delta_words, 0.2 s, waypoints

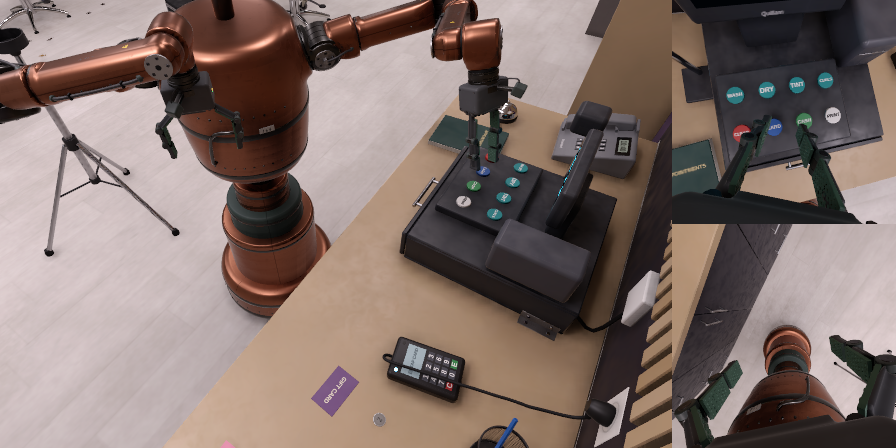R -313 632 769, 1 100 0, -98 1 -20, 138. L 341 675 780, 18 94 -29, -86 0 -52, 46. Camera 850, -2 76 65, 100 2 0

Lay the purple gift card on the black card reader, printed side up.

R left 46 away 7 tipaway 0 L left 12 up 7 near 12 tipnear 18 tipright 11
